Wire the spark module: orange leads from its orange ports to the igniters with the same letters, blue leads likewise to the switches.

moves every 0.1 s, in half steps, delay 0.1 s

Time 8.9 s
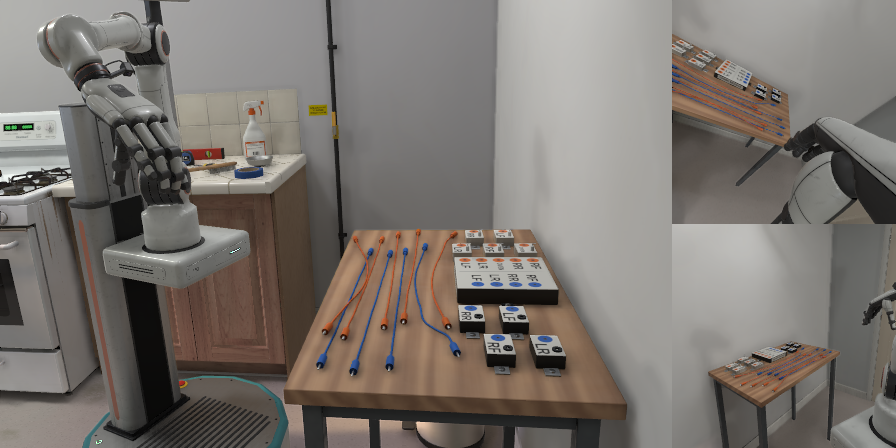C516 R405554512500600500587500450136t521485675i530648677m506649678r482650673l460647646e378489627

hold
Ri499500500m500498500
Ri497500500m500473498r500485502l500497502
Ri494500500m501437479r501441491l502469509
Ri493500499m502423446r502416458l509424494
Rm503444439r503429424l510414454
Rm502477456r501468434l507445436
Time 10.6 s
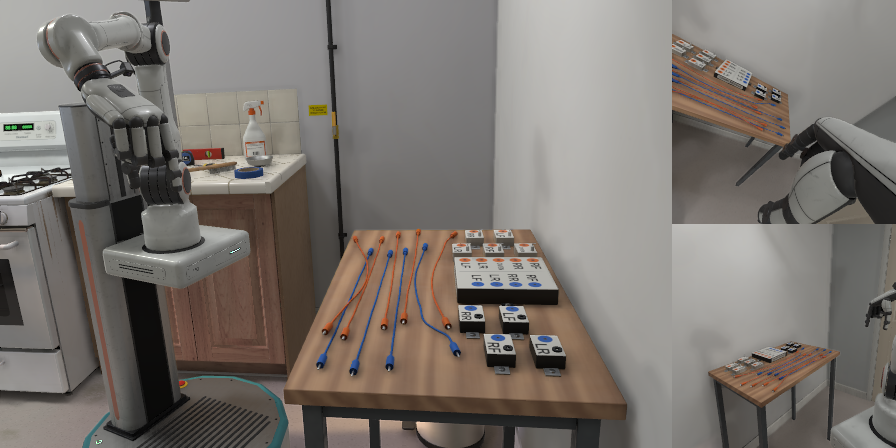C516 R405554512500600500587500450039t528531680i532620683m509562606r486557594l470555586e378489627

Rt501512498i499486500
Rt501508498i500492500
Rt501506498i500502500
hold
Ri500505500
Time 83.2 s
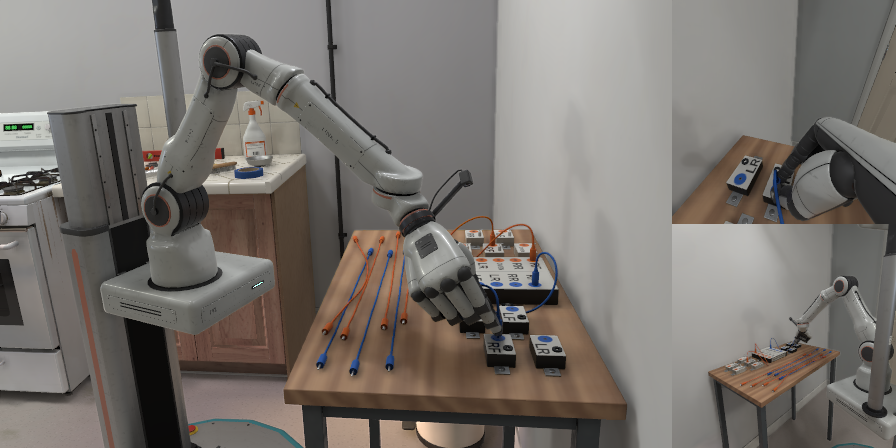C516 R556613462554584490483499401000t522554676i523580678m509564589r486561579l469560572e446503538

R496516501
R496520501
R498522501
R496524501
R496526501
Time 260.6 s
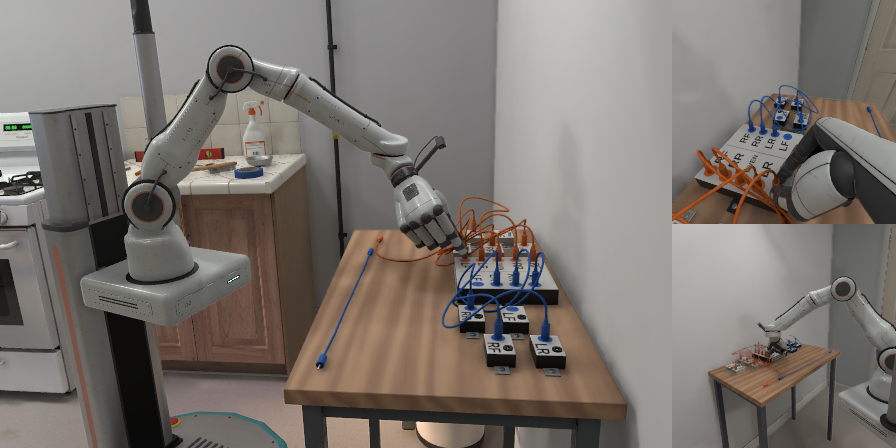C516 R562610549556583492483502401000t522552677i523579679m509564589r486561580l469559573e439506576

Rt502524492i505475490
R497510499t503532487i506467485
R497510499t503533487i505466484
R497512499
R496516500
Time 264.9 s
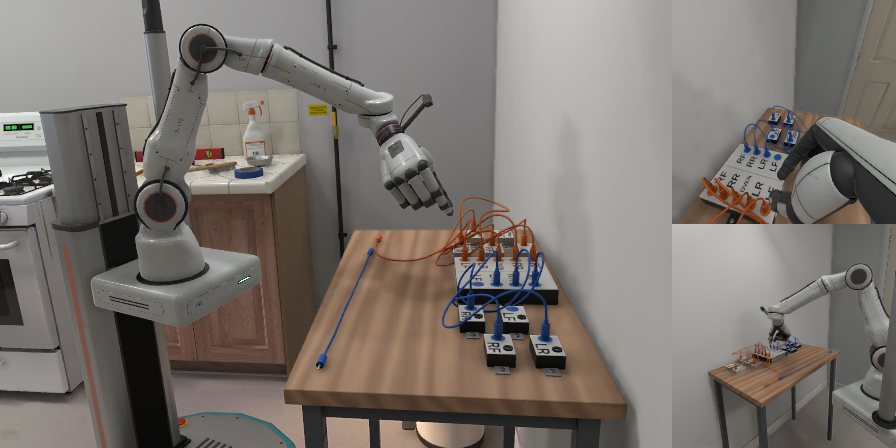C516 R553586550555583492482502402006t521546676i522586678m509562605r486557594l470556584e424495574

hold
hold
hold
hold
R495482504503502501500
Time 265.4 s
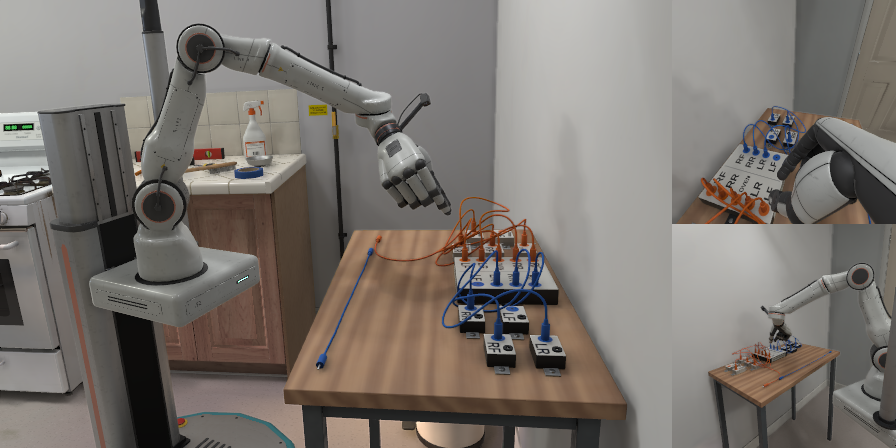C516 R553585550556583492482502402006t521546676i522586678m509562605r486557594l470556584e424495574

R493470509505504502500
R485474523512510508500
R480490536519518514500
R480498540524522516500
R480504540526522517500
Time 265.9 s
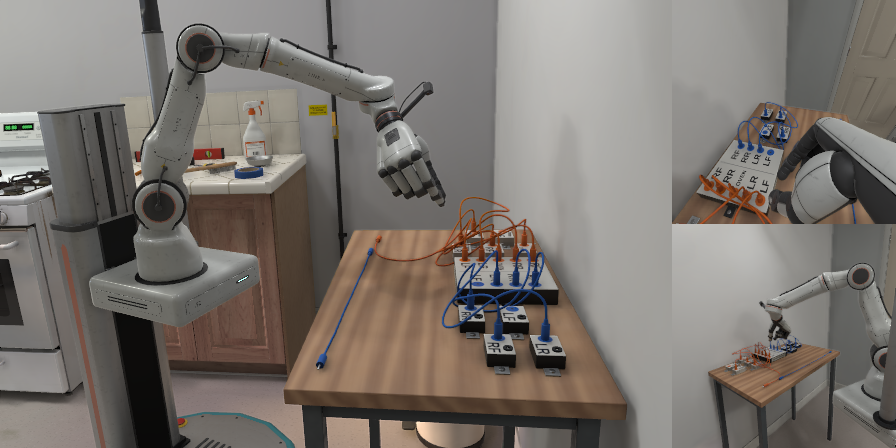C516 R549581557549587495472510405006t521546676i522586678m509562605r486557594l470556584e426496575

R478504541526520517500
R478506543526520517500
R478504541526520516500
R478506541526522517500
R478504541526522517500
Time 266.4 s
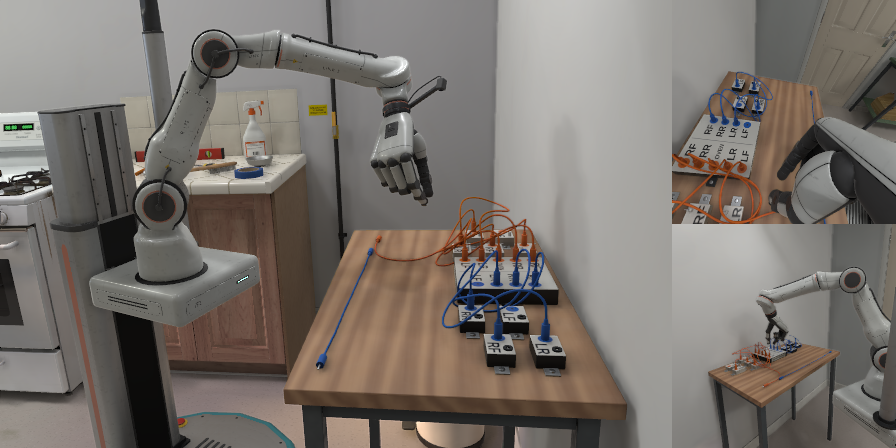C516 R543583569536593508451526417006t521546676i522586678m509562605r486557594l470556584e433499576

R479506539524520518500
R478506537524520518500
R477508539526522517500
R478508541526522517500
R477506539526520517500
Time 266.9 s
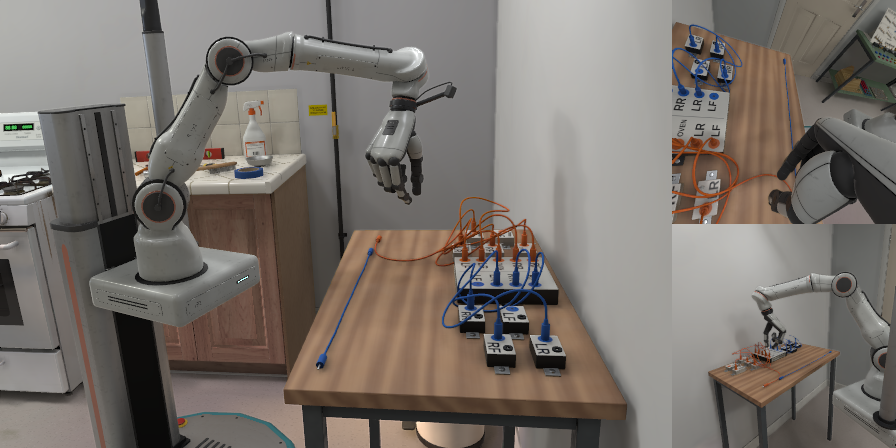C516 R537585582524594524430533437006t521546676i522586678m509562605r486557594l470556584e440503576

R477508539526522517500
R476508537526522516500
R474510538526520516500
R474510538526520517500
R476514537526522517500
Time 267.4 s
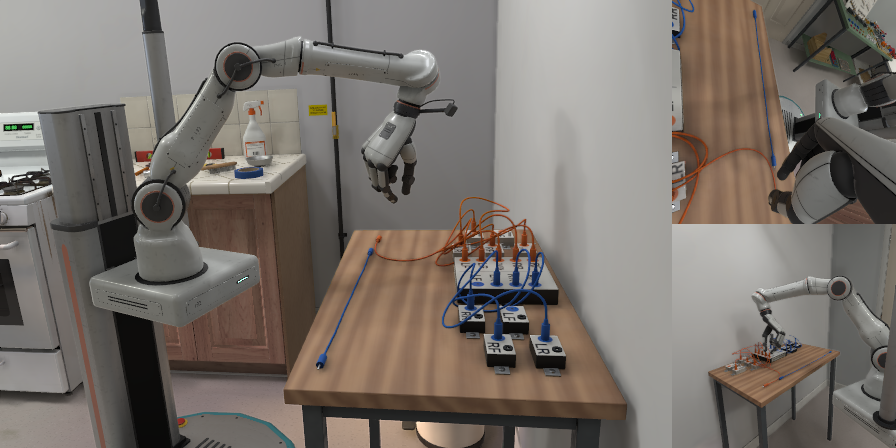C516 R531587594516590541415534460006t521546676i522586678m509562605r486557594l470556584e444506574

R478516537526522517500
R475520536526522517500
R477524533526522516500
R478530530526522516500
R479536528526522517500
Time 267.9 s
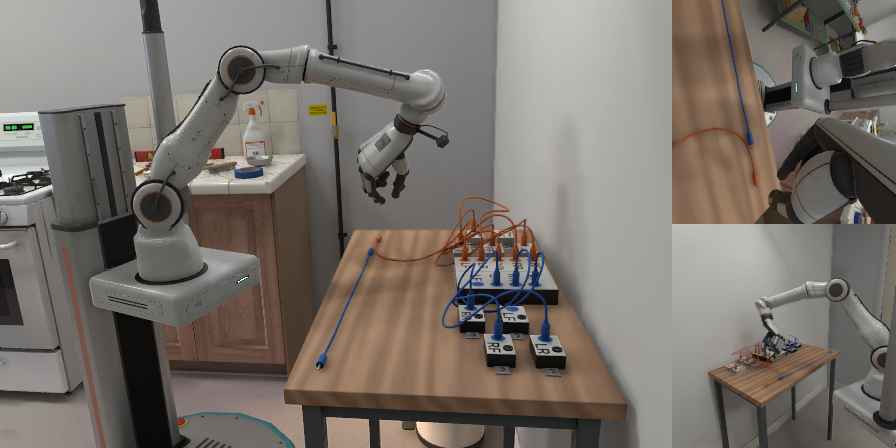C516 R526592605514580558404526487006t521546676i522586678m509562605r486557594l470556584e447507571

R481540523526522517500
R484542519526520516500
R485546517526522516500
R486550514526522516500
R487550510526522516500
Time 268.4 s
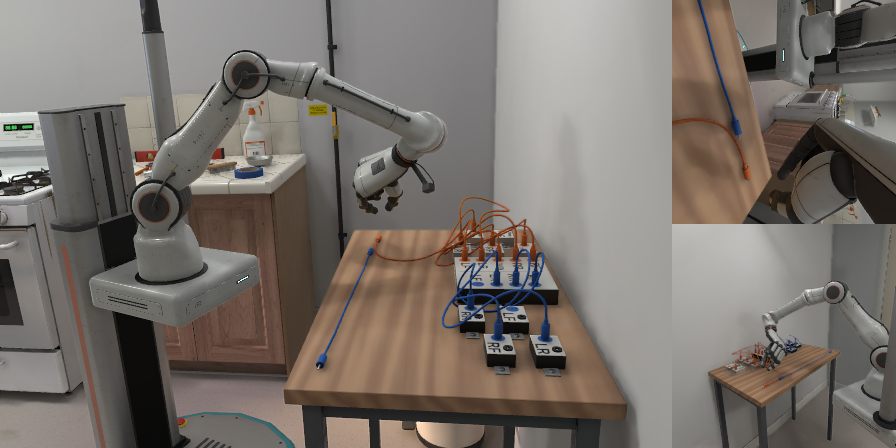C516 R522603612515567573401510511006t521546676i522586678m509562605r486557594l470556584e451511567

R488552507524522516500
R491548504518516512500
R494540500511510506500
R496522500505504502500
hold
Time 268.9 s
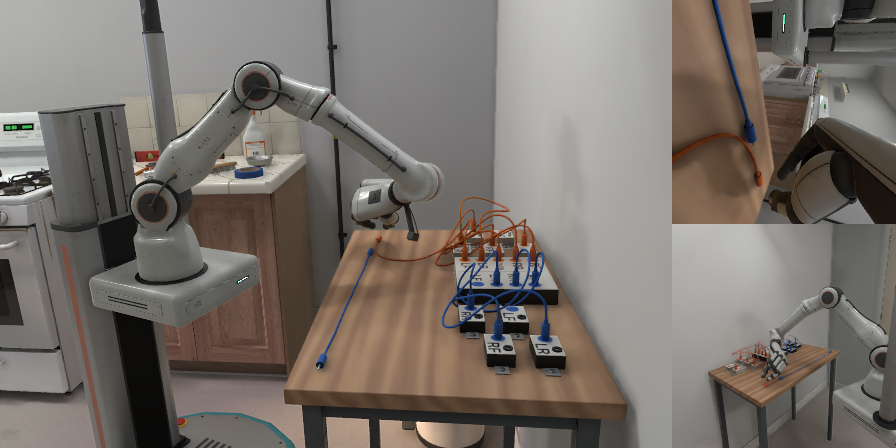C516 R521615615520556580404496526006t521546676i522586678m509562605r486557594l470556584e457517564

hold
R496514495500498500500
R493528492500496500500
R495532493
R497524497
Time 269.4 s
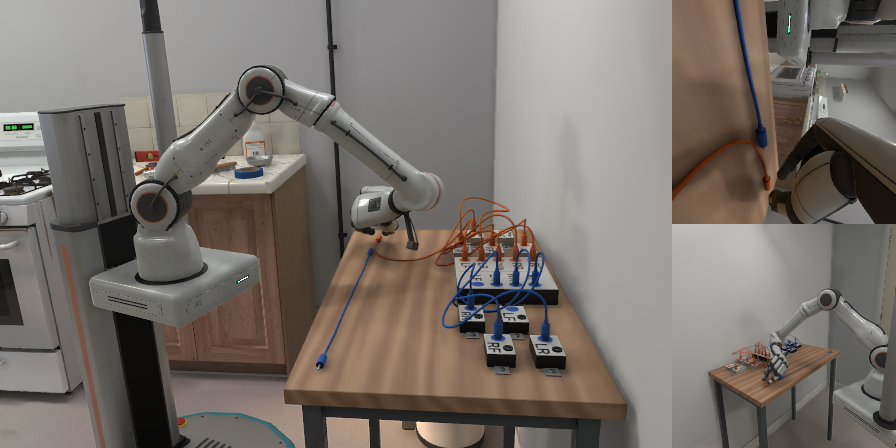C516 R520619614518556581403496524006t521546676i522586678m509562605r486557594l470556584e459519563

R498518501
R498510501
R500504500
R497504499
Rt502499501
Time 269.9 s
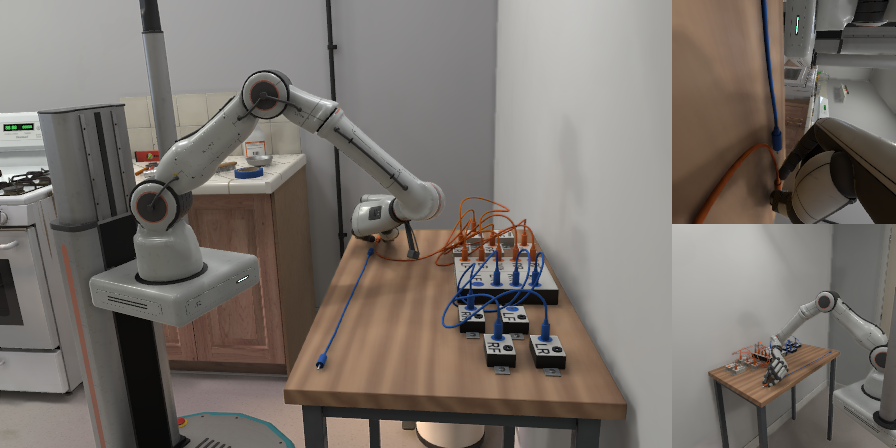C516 R520623614518555581403496524006t520547676i522586678m509562605r486557594l470556584e460520563

hold
Rt502501501i500498501
Rt502504500i500496500
R498504501t502505500i501495500
Rt502506500i501493500
Rt502505500
Rt501506500i501491499
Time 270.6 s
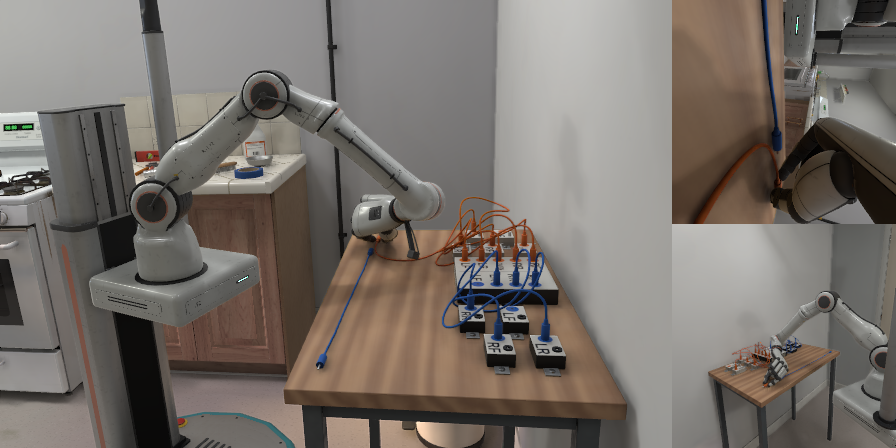C516 R520623614518555581403496524000t520551677i522584680m509562605r486557594l470556584e460521563

Rt501502499i501494498
Rt502508497i502487496m500500498r500500499l500500499
R498504501497500499500t503515495i504480493m500500495r500500496l500500496
Rt503520493i505474491l501501496
Rm500500495r500500496l501501496
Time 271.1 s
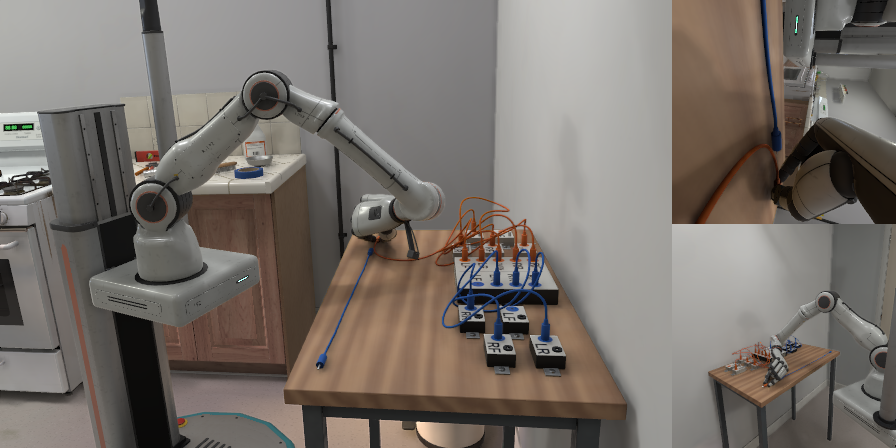C516 R520623614518556581403496524000t521555676i522582679m509562602r486557591l470556582e460520563

Rm500500495r500500496l501501496
Rr500501496
Rm500500496r500501496l500501497
Rm500500496r500501496l500501497
hold
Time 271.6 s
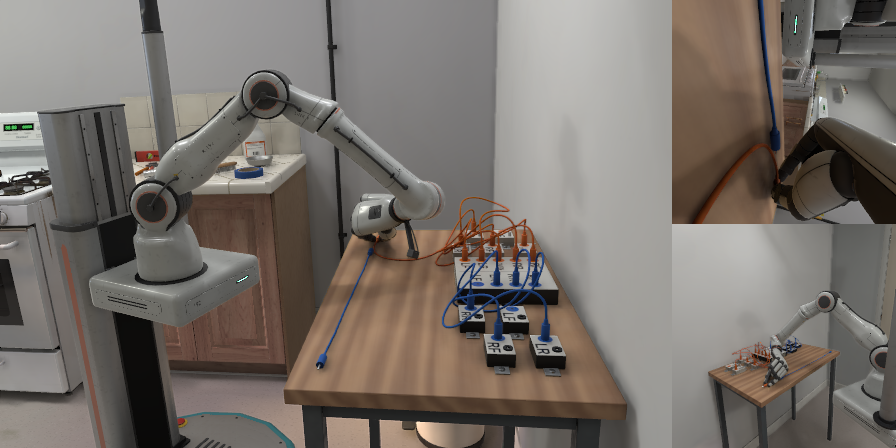C516 R520622614518556581403495524000t521555676i524582680m509562595r486558585l470557577e460520563

Rt503517494m500500496r500501496l500501497
R499504498
R499490498497498497500t503515495i503477491m500501497r499501497l500501498
R499472498495494493500i502478492m500502498r499502498
R504452499490486487500t502513496i501482493m500502498
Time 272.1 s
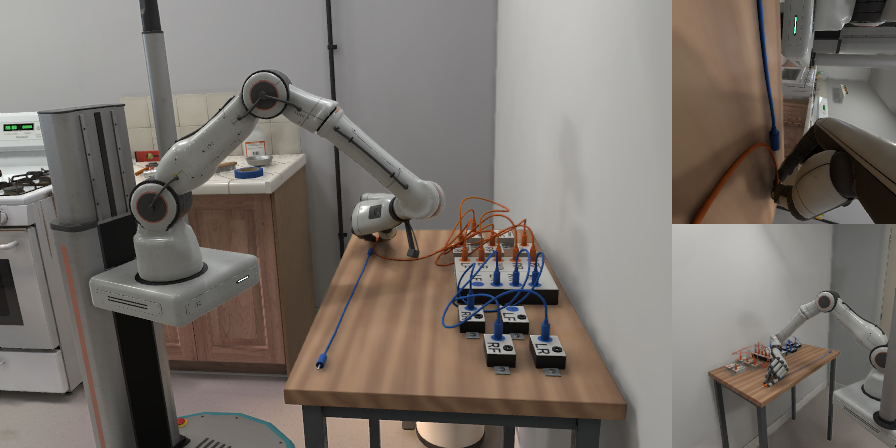C516 R520621614517556581403497523000t521554676i524580679m509563590r486559580l469559573e459519564

R506442500486478480500t502508497i501488496r500502499
R512440502484474476500t502508498i502490497
R516444502485474478500t502510497i502488496
R520446501485474478500t502513497i502487496
R523448499487474477500t502514496i502485495
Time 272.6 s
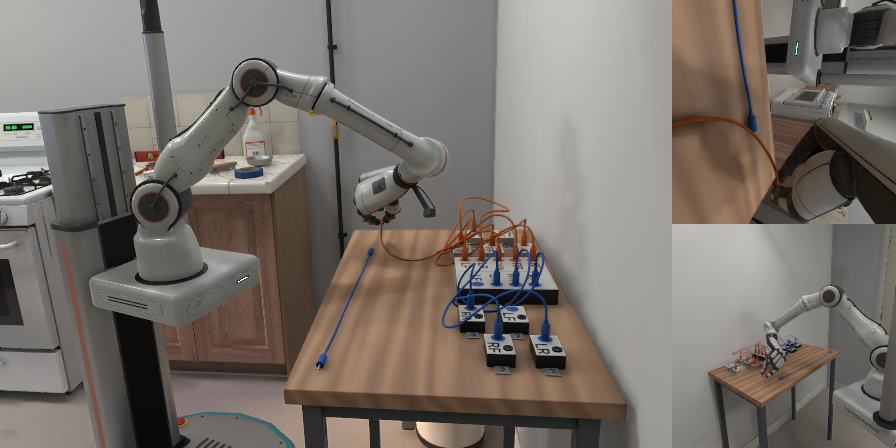C516 R523607613512564576401517501000t521552677i523580679m509564589r486561579l469559572e453513569

R526450500487474477500t502515495i502484494
R530452501484474476500t503516495i503482494
R536458503484474476500
R538464504485476478500i503483494
R543472504485476478500
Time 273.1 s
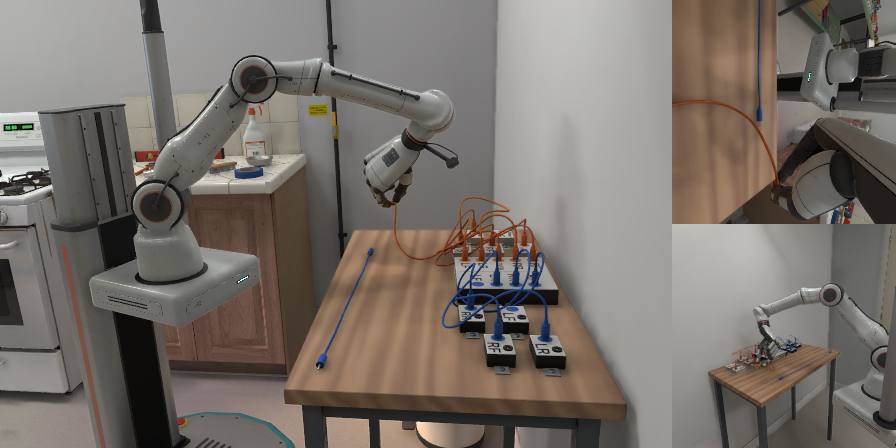C516 R532595613508572569411536474000t521553677i523580679m509564589r486561579l469559572e453513574

R547476505486474475500
R550482506486474475500
R552488505486476475500
R552492505486476475500
R549494504486476475500
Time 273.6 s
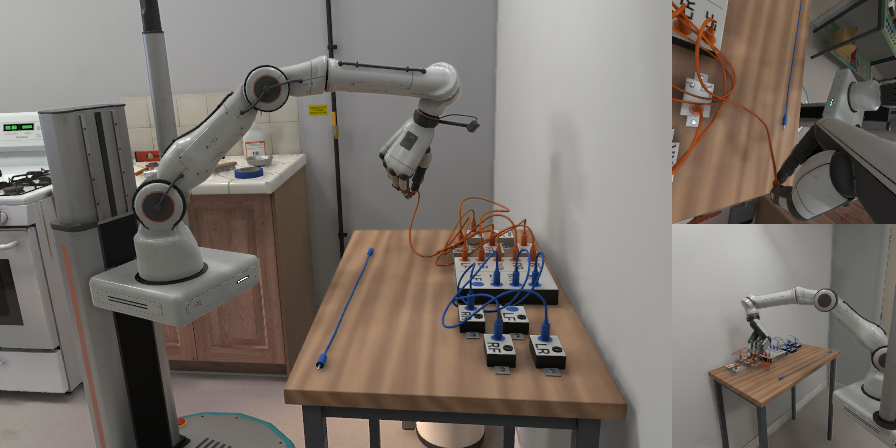C516 R546590614508579561429548448000t521553677i523580679m509564589r486561579l469559572e459520580

R550496506485474474500
R552496505483474474500
R552496507484476476500
R552498505486476475500
R550498506485476474500
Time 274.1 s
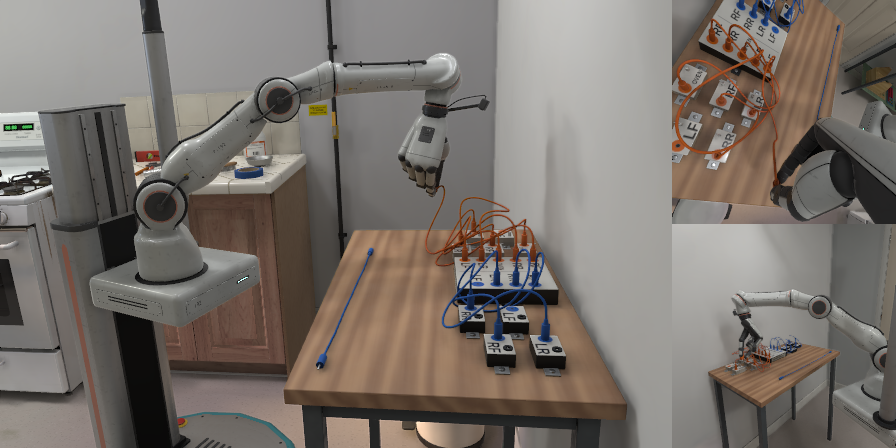C516 R561590615512585551456551426000t521553677i523580679m509564589r486561579l469559572e463527586

R550498506485476474500
R552498507486474475500
R552500505486474475500
R551498503485476474500
R549498504487476473500
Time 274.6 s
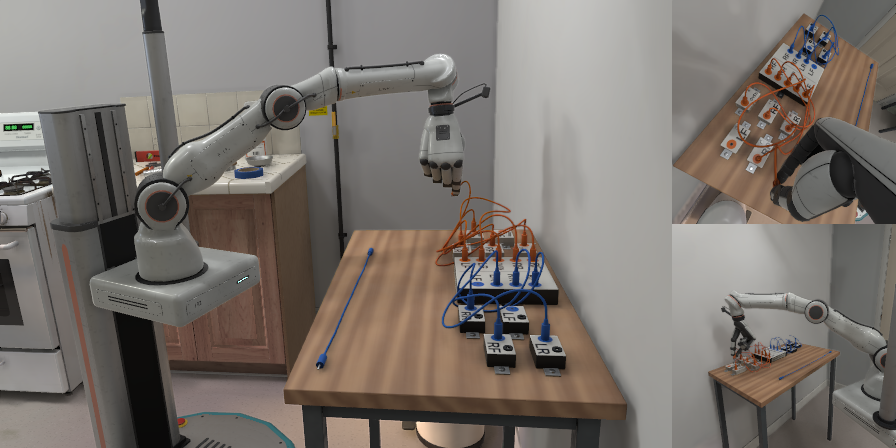C516 R576590616519588543487545412000t521553677i523580679m509564589r486561579l469559572e464529590

R549502504487476473500
R549506500486476475500
R548510496486476475500
R546516490485474474500
R539522484485474474500
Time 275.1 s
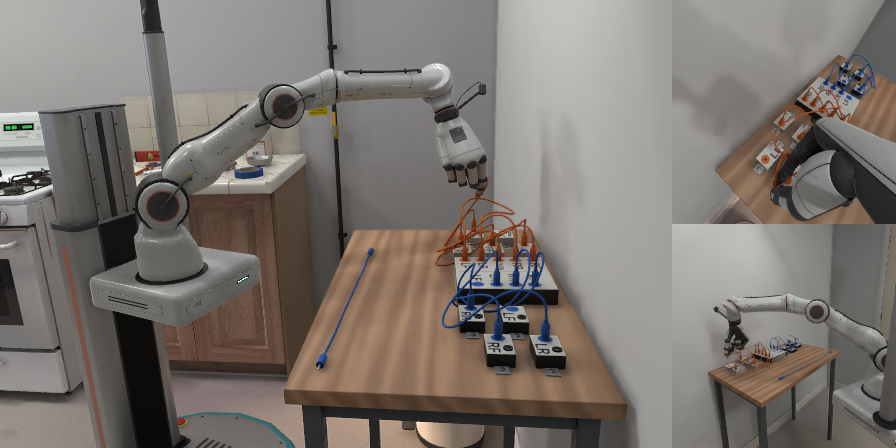C516 R591592615528589536518532407000t521553677i523580679m509564589r486561579l469559572e462527591

R532528478485476474500
R526534473487476473500
R518538469488476475500
R510542466486476475500
R504544468486476475500
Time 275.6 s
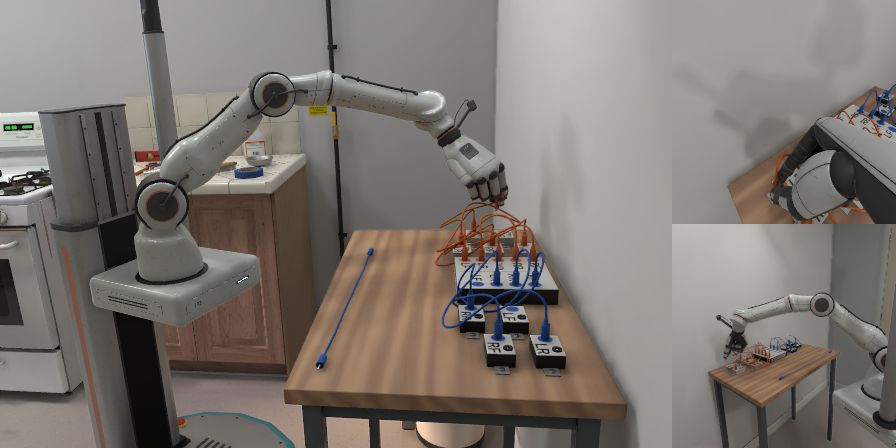C516 R600601609539586532546512412000t521553677i523580679m509564589r486561579l469559572e457520587

R495542472491482482500
R492534475496490489500
R494520485498496494500
hold
hold
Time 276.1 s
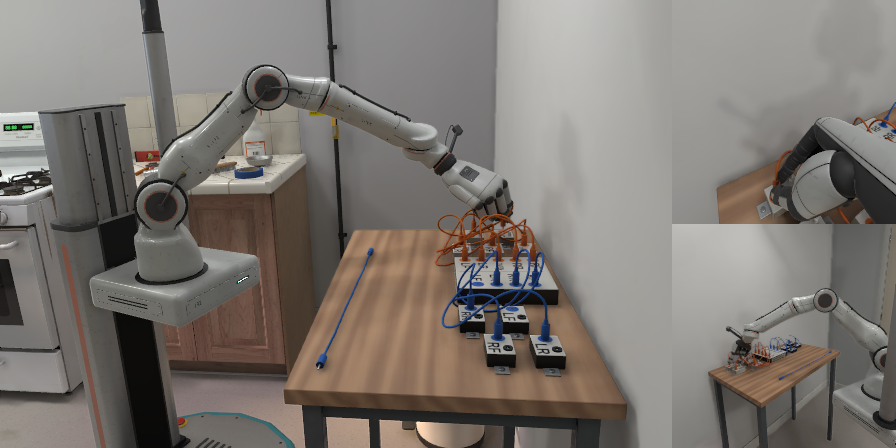C516 R600609603545583532558500418000t521553677i523580679m509564589r486561579l469559572e456518584

R495498498t501511497i502487496
Rt501508498i501490497
Rm500500501
R497498499
R500500500501500502500t501510497i502489496
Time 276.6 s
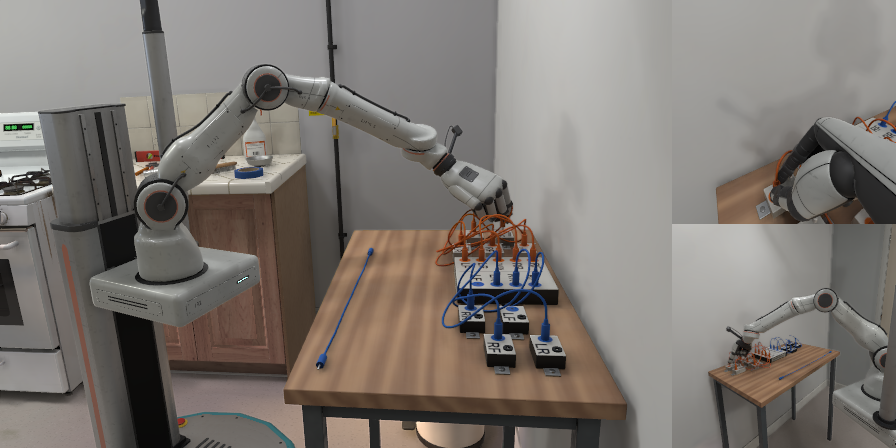C516 R600609603545583531557500418000t521552677i523580679m509564589r486561579l469559572e456517584

R501504504500500504500i502488496
R501508504498500505500
R499508503499500503500m500500499
R497508499
R497510499t501512497i502487496
